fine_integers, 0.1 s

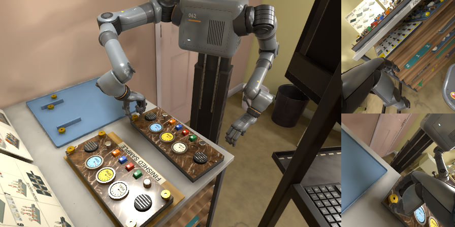R 493 -168 945, 1 2 -100, -96 27 -1, 33, tips 17 22 123, 26 72 124, 6 72 124, -13 40 67. L 252 251 782, 0 0 -100, -87 50 0, 80, tips 17 2 123, 28 -94 124, 6 -95 125, -17 -96 121. Base. Camera 1131 313 1533, -72 -35 -60, -44 90 1
49282,-16788,94459,-18811,24882,119,3348,1660,2204,12298,2584,7219,12425,560,7185,12421,-1310,4015,6664,25155,25078,78209,15713,-27168,43,7982,1659,151,12342,2794,-9442,12448,560,-9519,12463,-1696,-9563,12111,0,0,0

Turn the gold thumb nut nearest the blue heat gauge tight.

49269,-16891,94375,-24287,19697,32,3363,1648,2191,12299,2529,7142,12419,560,7157,12416,-1328,4009,6603,25169,25074,78208,15711,-27167,55,8025,1616,138,12345,2791,-9446,12446,560,-9455,12464,-1649,-9550,12111,0,0,-4
